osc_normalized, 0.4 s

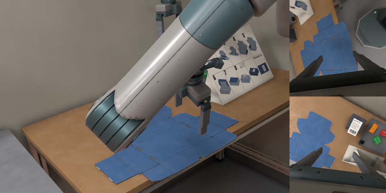R 664 -284 1073, 0 0 -100, 0 -100 0, 128. L 398 41 925, 26 -31 -92, -85 38 -37, 128. Base. Camera -94 857 1402, 59 -71 -38, -79 -60 -10

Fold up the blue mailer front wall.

[0.000, 0.000, 0.000, 0.000, 0.000, 0.000, -1.00, -0.220, 0.202, -0.040, 0.247, 0.253, 0.134, -1.00, 0.000, 0.000, 0.000]
